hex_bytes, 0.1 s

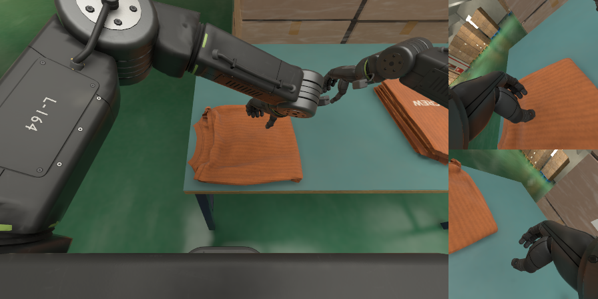R 318 419 456, -1 100 0, -41 0 91, 32, tips 13 17 104, 18 62 106, 3 61 105, -11 62 102, -23 64 92. L 111 420 360, -1 100 0, 34 0 -94, 32, tips 13 -16 105, 17 -61 105, 3 -62 105, -10 -62 103, -24 -64 92. Base. Head 0 58. Camera 546, 0 85 53, 100 0 0

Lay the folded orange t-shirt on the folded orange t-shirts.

8008008008117F77F89A58008008008008008008008008008008008008008008008068027FE7F280C7F9ABA7F38868188007A580A80D7D280A800800800800800800800800800800800
